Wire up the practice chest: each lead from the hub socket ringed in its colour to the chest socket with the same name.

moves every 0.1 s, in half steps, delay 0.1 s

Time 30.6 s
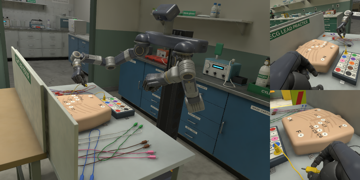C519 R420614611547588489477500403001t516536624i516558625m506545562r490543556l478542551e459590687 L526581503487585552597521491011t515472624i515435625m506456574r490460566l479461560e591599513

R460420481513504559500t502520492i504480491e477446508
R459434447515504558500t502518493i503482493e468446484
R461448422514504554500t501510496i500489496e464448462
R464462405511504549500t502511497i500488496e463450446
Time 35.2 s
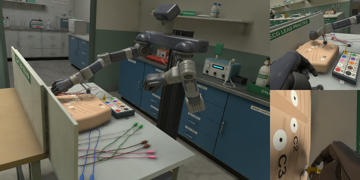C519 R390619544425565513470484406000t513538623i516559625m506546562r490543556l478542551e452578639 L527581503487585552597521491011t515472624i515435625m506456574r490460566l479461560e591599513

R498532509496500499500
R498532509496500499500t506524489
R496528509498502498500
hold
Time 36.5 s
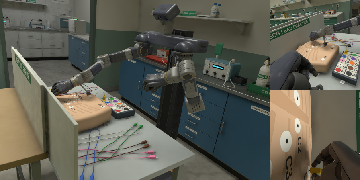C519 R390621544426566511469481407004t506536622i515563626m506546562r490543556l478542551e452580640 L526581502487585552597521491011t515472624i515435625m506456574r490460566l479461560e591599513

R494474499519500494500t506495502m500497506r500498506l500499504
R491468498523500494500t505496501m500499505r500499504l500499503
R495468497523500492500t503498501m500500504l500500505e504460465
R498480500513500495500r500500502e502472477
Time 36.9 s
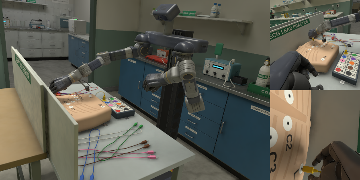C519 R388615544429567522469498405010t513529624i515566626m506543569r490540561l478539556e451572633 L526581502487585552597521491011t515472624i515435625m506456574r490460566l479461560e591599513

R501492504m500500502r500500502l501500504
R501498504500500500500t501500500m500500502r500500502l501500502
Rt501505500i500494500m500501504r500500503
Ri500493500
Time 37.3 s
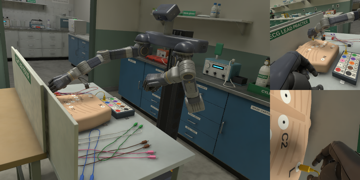C519 R388614544430567523469500405009t515530624i515564626m507543572r490540564l479539559e451570633 L526581502487585552597521491011t515472624i515435625m506456574r490460566l479461560e591599513

Rt500505500i500493500
Rt500505500i501493500
Rt500504500i501493500
Rt500505500i501493499
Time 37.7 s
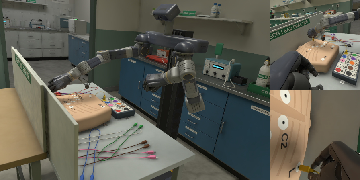C519 R388614544430567523469500405000t515536625i516557626m506544574r490540566l479539560e451570633 L526581502487585552597521491011t515472624i515435625m506456574r490460566l479461560e591599513

R501500504t500501500i501495499
Rt501511496i502488495m500500499r500500499l500500499
Rt502520491i504478490m500500497r500500497l500500497
Rt504529487i506470485
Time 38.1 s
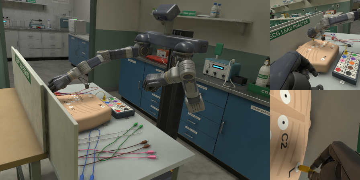C519 R388614544429567523469500405000t515537624i516553626m506544573r490540564l479539558e451570633 L526581502487585552597521491011t515472624i515435625m506456574r490460566l479461560e591599513

Rm500500497r500500497l501500497
Rt503528488i506470485m500500497r500500497l501501498
Rt504531486i507468483m500500497l501501498
R501504506496500501500m500500497r500500497l500500498
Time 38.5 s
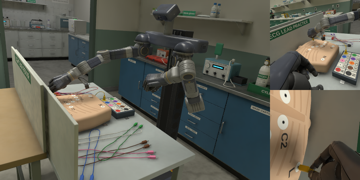C519 R388614544429567523469500405000t515538624i516553626m507544569r490540561l479540555e451570633 L526581502487585552597521491011t515472624i515435625m506456574r490460566l479461560e591599513

R501508506492500501500m500500497l500500498
R501512508490500502500i507467482m500500497r500501497l500500498
R501516508490500502500
R501520508490500502500m500500497l500501498
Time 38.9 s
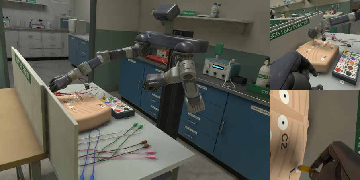C519 R388614544428567519469493405000t514539624i516553626m507544566r490541558l479540553e451572635 L526581503487585552597521491011t515472624i515435625m506456574r490460566l479461560e591599513

R501522508492500501500
R501524508492502500500m500501498r499501499
R501528508494502499500
R502530510494500499500
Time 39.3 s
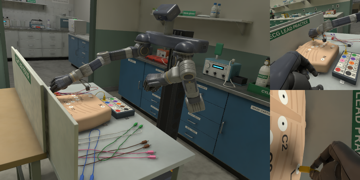C519 R389614544426565513470485406000t512540624i516554626m507545563r490542557l478541551e451575638 L527581503487585552597521491011t515472624i515435625m506456574r490460566l479461560e591599513

R500532510496500499500t507529486r500501499
R500532510497502496500
hold
hold
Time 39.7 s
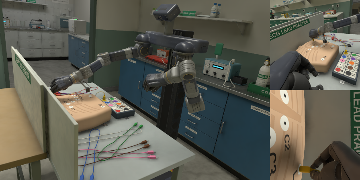C519 R388615544425565511470481406000t511541623i516554626m507545563r490543556l478541551e451577640 L526581502487585552597521491011t515472624i515435625m506456574r490460566l479461560e591599513

hold
R501514506t507524489i506470485m500500501r500500501
R501504504t506510495i503485493m500499505r500500503l500499501
R503500504t505493500i500504498m500499509r500498508l501499505
R503500504t504488501i499512499m500501507r500499506l501498508
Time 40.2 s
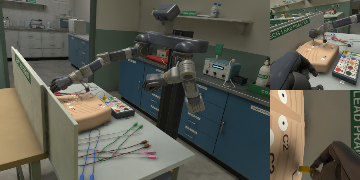C519 R388615544426566512469482406000t512539623i517554625m507544568r490542560l478540553e451576640 L526581502487585552597521491011t515472624i515435625m506456574r490460566l479461560e591599513

R505498503t503487502i498513500m500500506r500499503
Rt502490501i498511500r500500502
Rt500497500i499503500r500500502
Ri500499500r500500502
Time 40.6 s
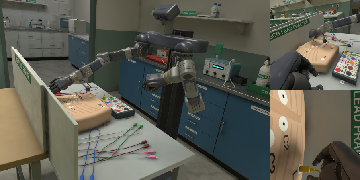C519 R389615545426566512469483406014t515527624i515567625m507544574r490541564l479539559e451576640 L526581502487585552597521491011t515472624i515435625m506456574r490460566l479461560e591599513

hold
Rt500501500r500499501
R503496504 L501502504
R511482506 L495518505504508497500e504496497
R523466512499500496500e491482516 L489536506505516493500e507492495
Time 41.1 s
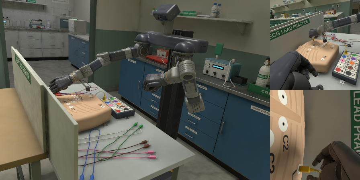C519 R389614545426566512469483406012t515528624i515566625m507544574r490540566l479539559e451576640 L526582503487585552597521490011t515472624i515435625m506456574r490460566l479461560e591599513

R531456527495496485500e485478537 L481560510508522490500e509486492
R535452544491494473500e483480562 L474582513510528488500e508480488
R539450566487492464500e485482582 L470602516511534484500e501470482
R542450582486490456500e490486596 L469614518511536482500e485462472
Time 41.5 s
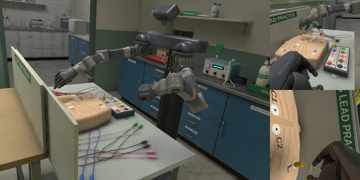C519 R398604553439579505470482406012t515528624i515565625m507544574r490540566l479539559e447571653 L521600505509580559594512469011t515472624i515435625m506456574r490460566l479461560e593595510

R542454592483490454500e499492602 L472618522509536482500e459472475
R542458596485490454500 L478616522508534480500e434490486
R543462600486490456500 L486604523507530482500e432504496
R542466602486490458500 L494588522504524487500e443510502
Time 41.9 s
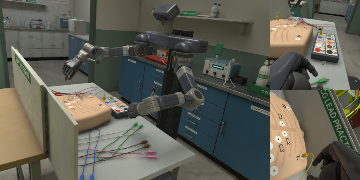C519 R407596570464593493471481406012t515528624i515565625m507544574r490540566l479539559e447570671 L517623509533573560586503449011t515472624i515435625m506456574r490460566l479461560e585591507

R542470606489492461500 L501566518501514494500
R541470608489492463500 L505544513
R541474608489492463500 L505522507
R541476610489492463500
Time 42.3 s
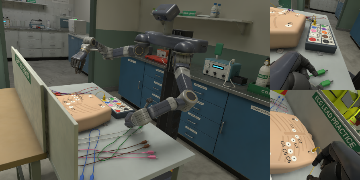C519 R417590592491598482472480406012t515528624i515565625m507544574r490540566l479539559e454575690 L518636512541570558581500441011t515472624i515435625m506456574r490460566l479461560e578594509

R541476610489490463500e543522557
R539478609489490463500e545518553
R536480605489492463500e541516543
R535480599489492463500e537516534
